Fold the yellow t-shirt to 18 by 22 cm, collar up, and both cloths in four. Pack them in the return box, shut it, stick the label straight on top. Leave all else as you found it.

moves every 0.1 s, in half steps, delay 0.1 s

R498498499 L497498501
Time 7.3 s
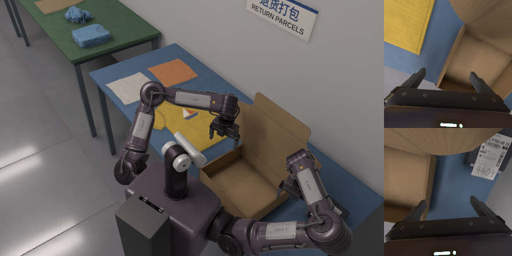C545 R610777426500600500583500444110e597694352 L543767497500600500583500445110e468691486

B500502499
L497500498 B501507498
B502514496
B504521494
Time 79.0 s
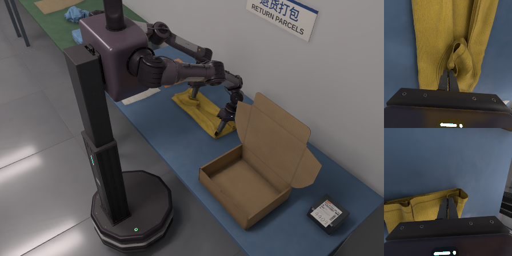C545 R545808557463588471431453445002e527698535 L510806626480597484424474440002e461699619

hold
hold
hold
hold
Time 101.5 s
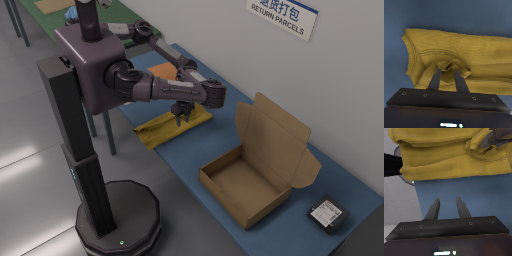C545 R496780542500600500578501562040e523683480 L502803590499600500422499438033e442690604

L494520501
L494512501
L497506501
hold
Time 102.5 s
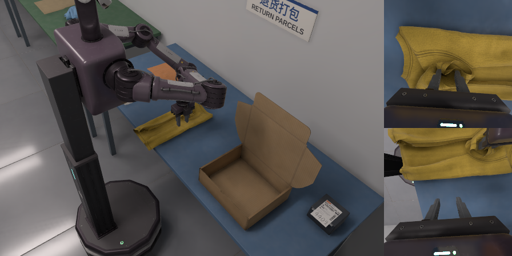C545 R496780542500600500578501562040e523683480 L502808591500600500422499438033e442694601

L497502501
L497502501
hold
L496500499
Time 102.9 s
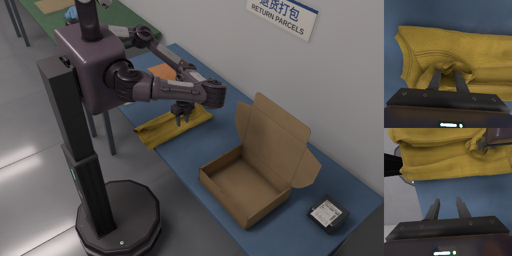C545 R496780542500600500578501562040e523683480 L502808591500600500421499438033e442695601

L496502499
L497502501
L497502501
hold
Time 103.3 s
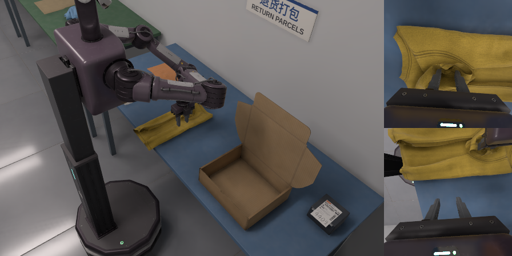C545 R496780542500600500578501562040e523683480 L502809591500600500422499438033e442695601

hold
hold
R504500505500502500493 L496494499
R511502512 L496486499
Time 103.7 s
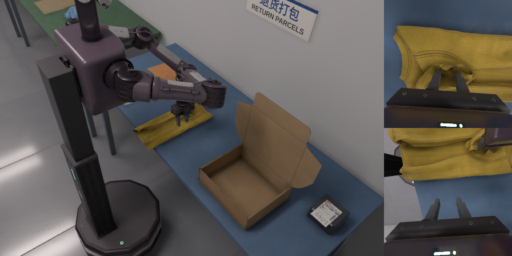C545 R496780542500600500578501562040e523683480 L502809590500600500422499438033e442695600

R519502522 L496476502
R526504530 L498470503501500498500
R534508535 L499468504
R538510540 L498468503
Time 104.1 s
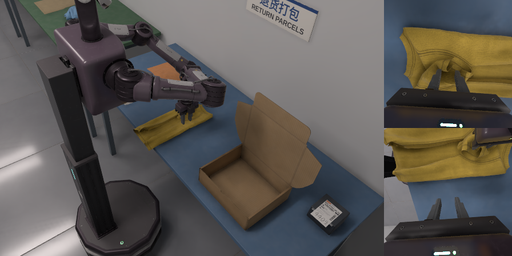C545 R502781547499600500579501561033e523683482 L502804591500600500421500438033e442692603

R537510542501500498500 L499472502
R537512542 L499480504
R536512543503500499500 L499488512498500499500
R534512547503500502500e491504542 L500492517497500498500
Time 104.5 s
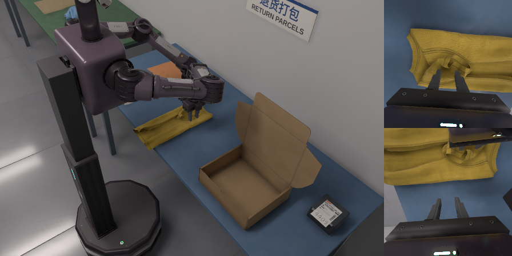C545 R511784557500600500579500561033e522685489 L503799592500600500421500438033e441688605

R534514550503500502500e489504541 L499494526495500497500
R535516552506500502500e488508547 L498496535496500495500
R532518553505500503500e483514546 L499496540498500496500
R531518555e477518552 L503496543497500498500
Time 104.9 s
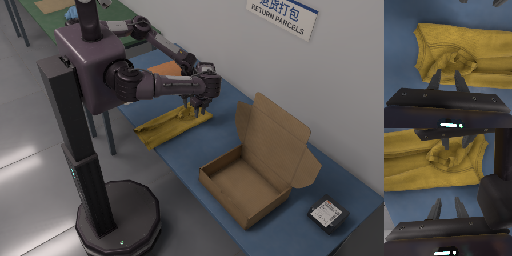C545 R519788568497600503579500562033e520686498 L503798598503600497422501438033e439688609

R528522548504500501500e476518556 L501496544495500497500
R526524547506500502500 L501496542495500497500
R522524542505500503500 L503496538497500498500
R518528534503500502500 L504500529498500496500
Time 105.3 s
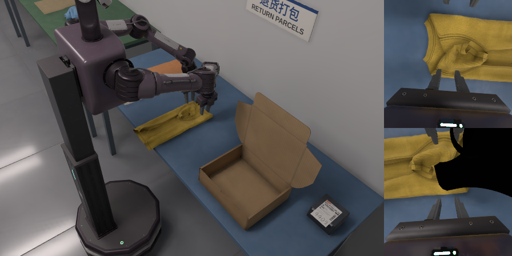C545 R526794579495600506579500562033e515689508 L505798608505600494422500438033e437688612

R514532526504500501500 L505508521498500496500
R510538521 L507518514
R507542514 L506532509
R504542508 L503542507500500500500
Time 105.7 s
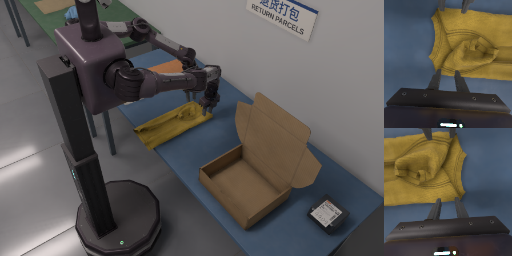C545 R529802585493599508579500562033e508695518 L507801613507599492422500438033e438690610

R501534503 L501538503
R499522502 L500526500
L498512499
hold
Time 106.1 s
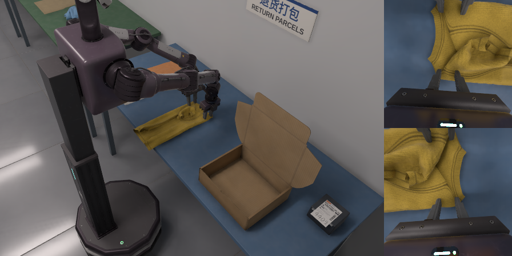C545 R530809587494599508579500562033e499702526 L508809614506599492421500438033e440699602

L494496498
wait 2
R494498494
L492496497
R494496494 L491494496
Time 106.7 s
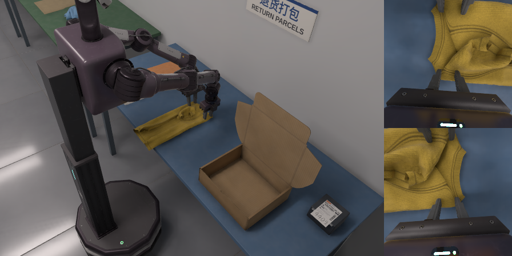C545 R531809587494599508579500562033e498702526 L508809614506599492421500438033e441699601

hold
hold
hold
L494498498
R493502493 L495506497
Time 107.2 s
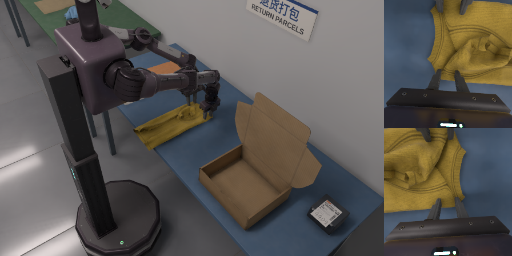C545 R531809587494599508579500562033e498702526 L508809614506599492422500438033e440699602

R491508492499500502500 L495514497
R491508492 L496512495
R491504492 L494510494498500499500
hold
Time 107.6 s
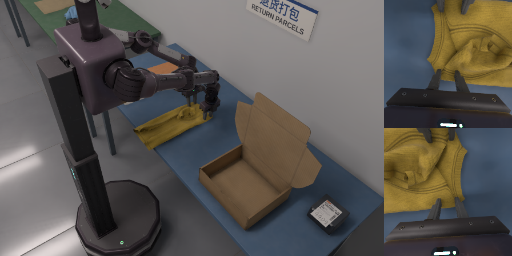C545 R530810587493599508579500562033e495704529 L508810614506600492422500438033e441701598

L493508496
hold
L493506496
hold
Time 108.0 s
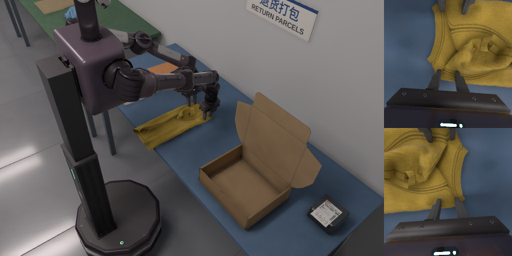C545 R530810587493599508579500562032e495704529 L508810614507599492422500438033e441702598

R494502494
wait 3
R494502494500500500490 L493506496500500500490
R494502494500500500490 L493504496500500500490
R494502494500500500490 L493504496500500500490
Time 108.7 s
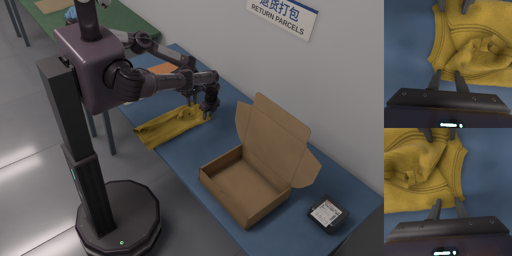C545 R530810587493599508579501562033e494704529 L508810614506599492422500438033e441701598

L493506496500500500490
R494502494500500500490 L493506496500500500490
R494502494500500500490 L493506496501500498490
R494502494500500500490 L495506497499500497490
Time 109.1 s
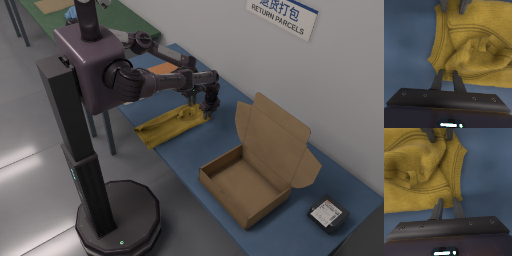C545 R530810587493599508579501562023e494704529 L508810614506599492422500438024e441701598

R494504494500500500490 L495504497498500499491
L494506498500500500493
R493502493500500500490 L494506498500500500493
R494502491500500500493 L494506498500500500493
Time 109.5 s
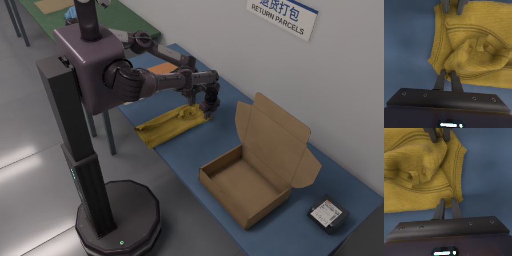C545 R530810587493599508579501562012e494704529 L508810614507599492422500438011e441701599

R496504492500500500494
R494504494
hold
hold
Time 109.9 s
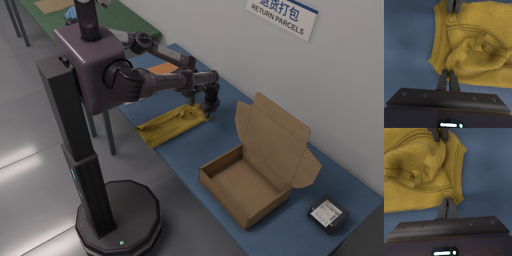C545 R530810587493599508579501562004e495704528 L508810614507599492422500438006e441701598

hold
hold
R494502494
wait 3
L493504496
hold
L492506497
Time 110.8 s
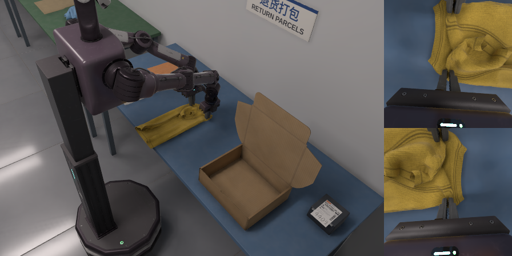C545 R530810587493599508579501562003e495704528 L508810614507599492422500438006e441701599

hold
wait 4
L493508496
hold
R494504494 L492506497
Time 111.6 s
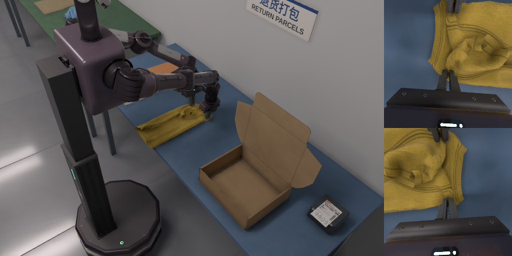C545 R530810587493599508579501562003e495704528 L508810614507599492422500438006e441701598

hold
hold
hold
R494502494
hold
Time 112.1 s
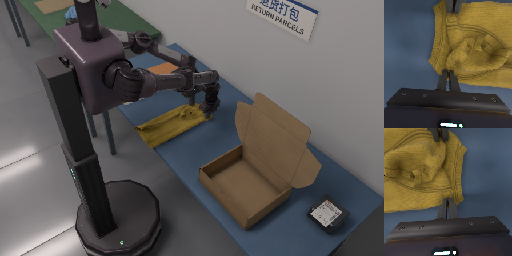C545 R530810587493599508579501562003e495704529 L508810614507599492422500438006e441701598

hold
R493504496
hold
R494502494
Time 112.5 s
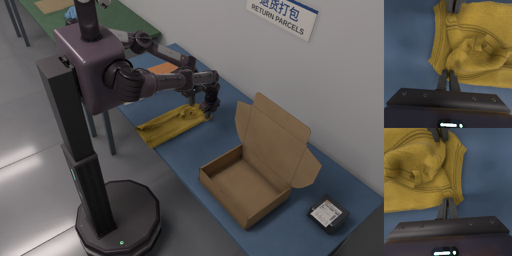C545 R530810587493599508579501562003e494704529 L508810614507599492422500438006e441701599

hold
hold
R494504494
hold
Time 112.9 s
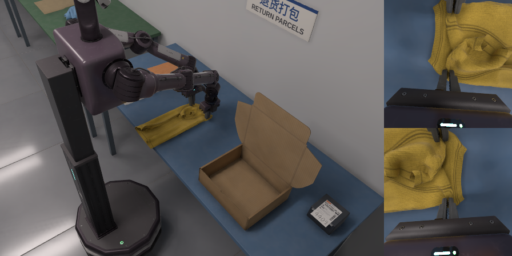C545 R530810587493599508579501562003e495704529 L508810614507599492422500438006e441701599

hold
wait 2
R494502494 L493508496
hold
R494504494 L493506496
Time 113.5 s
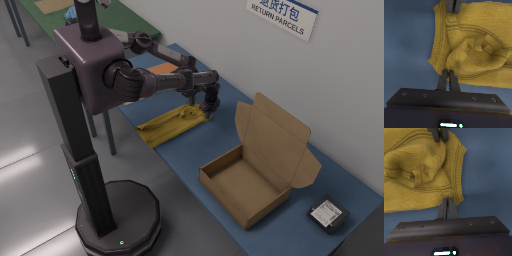C545 R530810587493599508579501562003e494704529 L508810614507599492422500438006e441701598

hold
hold
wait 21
R491502489501500498500 L491500496
R489490488504500498500 L489490495502500497500
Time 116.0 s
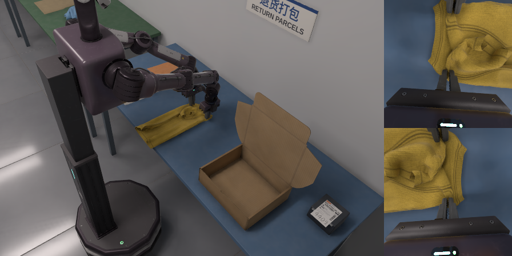C545 R530810587494599508579500562003e494704529 L508810614507599492422500438006e441701598

R489476488505500496500 L488478492503500495495
R488464489504500493500 L487464491504500493500
R483454489506500492500 L482454488506500492500
R478450485508498491500 L478450485506500492500
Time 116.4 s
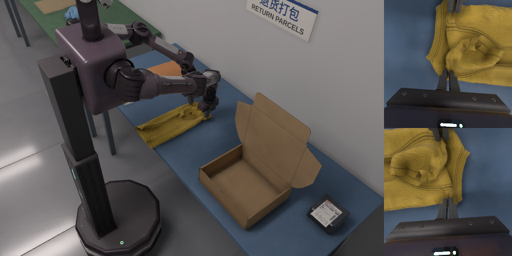C545 R528805585497599511578495562002e507700516 L506805613511599495422505438005e436695610

R480450484507498493500 L478450485506500492500
R478452483507500493500 L480452484504500493500
R478454483507500493500 L478454483506500494500
R477456480504500493500 L477454480507500493500
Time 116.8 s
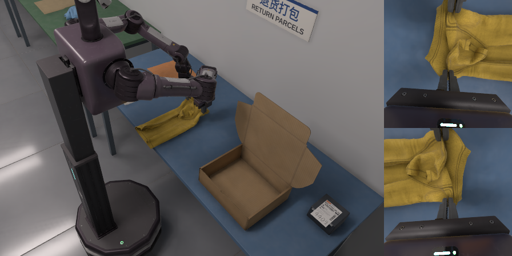C545 R524794582504598517578486562002e516695503 L502794609517599499422513438003e428687621

R475456480504500493500 L475458480506500492500
R473460479506500492500 L472460481506500492500
R471464478507500493500 L471464478506500492500
R470466477507500493500 L472466477507500490500
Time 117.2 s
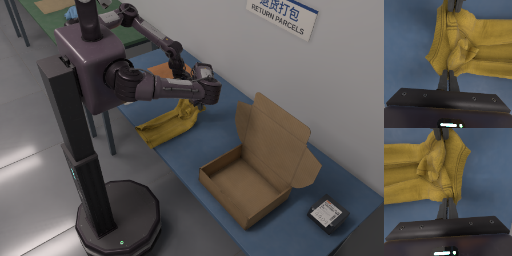C545 R519785577510597521576479561002e520691494 L497785605523597504423521439003e421681627

R468468476507500490500 L468466476508500491500e481478514
R466468475507500490500 L466466475508500491500e482480512
R466468472508500491500 L465470474508500491500e485484512
R464470471508500491500 L464472471508500491500
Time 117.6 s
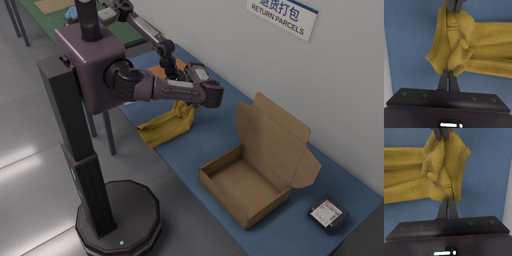C545 R512778572516595527575470559002e522688487 L490778600530595510425530440003e416676631

R462476470507500490500 L462474470508500491500
R464480471507500490500 L464478471507500490500
R462488470507500490500 L461488471507500490500
R462494470507500490500 L461494471507500490500
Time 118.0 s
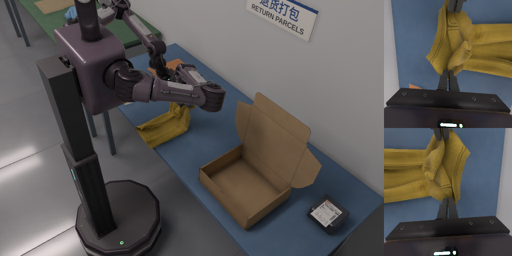C545 R504772565524592533572461557002e522688480 L482773593537592515428539442003e413674633

R461498471506500492500 L462498470508500491500e507506497
R461502471507500493500 L462502470508500491500e512506493
R461506469508500491500 L461506469508500491500e513512495
R461508469507500490500 L461508469507500493500e516520494
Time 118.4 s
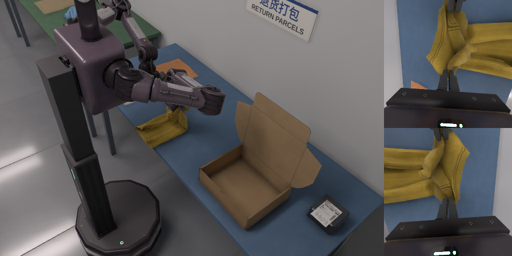C545 R496773559529588538569453555002e522689477 L474773587543588521431547445003e413675633

R463510473506500492500 L463512473506500492500e515520488
R470512477504500493500 L470512477506500492500
R478510483503500495500 L476508482503500495500
R483508486503500495500 L483508486504500498500
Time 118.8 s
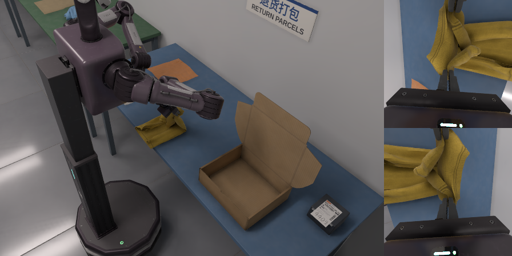C545 R489775553535584541566447553002e521693476 L466775581548584524434553447003e417679631

R488504492 L491504492
L497500498501500498500
hold
hold
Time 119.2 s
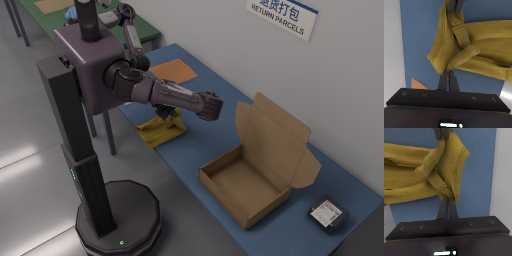C545 R487776552536583542566445552002e521695476 L465776580549583525434554448003e418682629

hold
R498498499
L499500497
L501502498
hold
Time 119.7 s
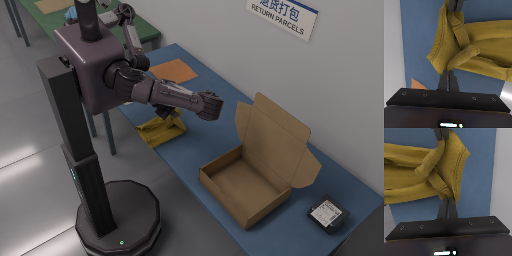C545 R487776552536583542566445552002e521695476 L465776580549583525434554448003e418682629

hold
hold
L498498499
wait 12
R495502497501500498500 L493500496501500498500
R490504493502500497500 L490504493503500495500
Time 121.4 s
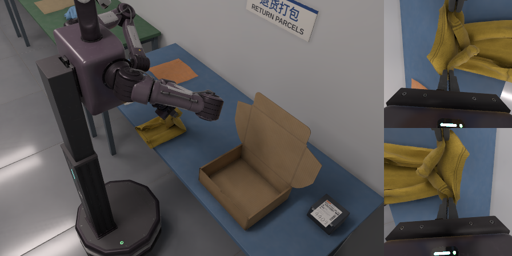C545 R487776552536583542566445552002e521695476 L466776580549583525434554448003e418682629

R484508492506500494500 L485508490507500493500
R478510490508500491500e505482525 L478510485507500493500
R476514486508500488500e507474551 L477512484509500490500
R477516484508500488500 L475516483511500488500e493576486
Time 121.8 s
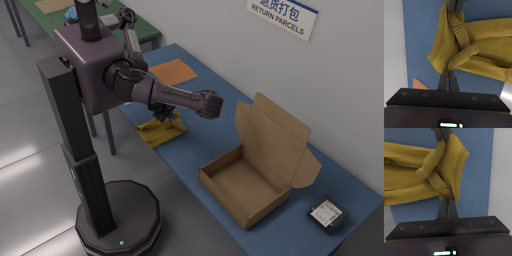C545 R484778550540580545563440550002e521693478 L463778578553580528437559450003e420687627

R477518484509500490500 L475518483509500487500e462594489
R477520484509500490500 L475518483509498487500e450590492
R478520485508500488500 L475518483511500488500e465562488
R480522484508500488500 L476518482511500488500e493530486
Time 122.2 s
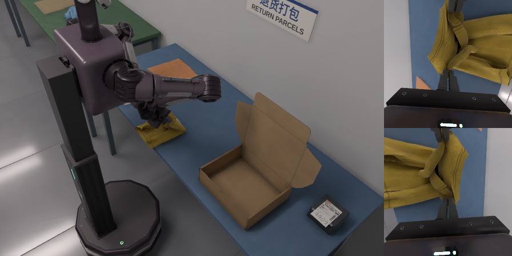C545 R479782547546573551558432545002e520687497 L458782575559573534442568454003e413707624

R479524481508502488500 L479520481509500487500
R481524482508502488500e472544534 L481522482508500488500
R482526483507500490500e473550525 L482524483508502491500
R481526485508500491500e473554515 L481526485508500491500
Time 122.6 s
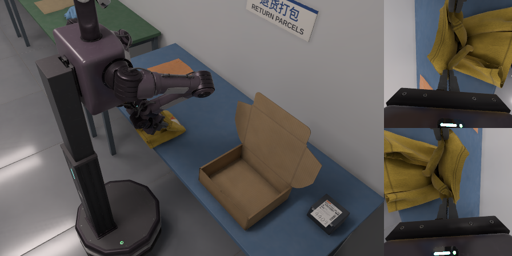C545 R475787544553565555551424540002e514694509 L453787571566565539449576460003e413713620

R480526487508500491500e472558510 L481526485507500490500
R480526487507500490500e472556503 L481526485507500490500
R481526485507500490500e471556497 L483528486508500491500
R484526484507500490500e470552494 L483528486508500491500
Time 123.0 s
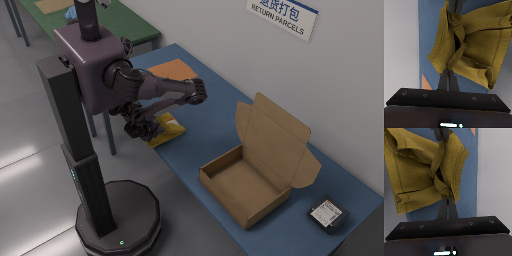C545 R471794541557558559546419536002e507707511 L449793568570557542455582464003e414720614

R485524487506500492500e473544494 L485524487506500492500
R485520490504500493500e477534494 L485520490504500493500
R488516492e483524496 L488516492
R493510493502500497500e489516498 L492510494502500497500
